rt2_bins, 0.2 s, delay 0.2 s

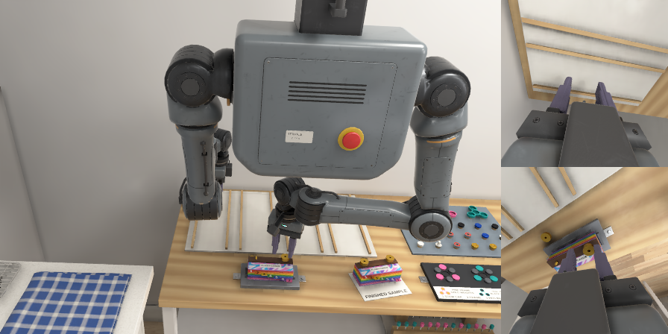R 156 12 854, 0 0 -100, -31 -95 0, 36. L 442 219 849, 0 0 -100, -100 0 0, 47. Base. Camera -809 143 1692, 86 -2 -51, 0 -100 5

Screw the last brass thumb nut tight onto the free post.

0 132 135 128 129 127 206 158 128 128 128 128 128 128 127 128 128 128
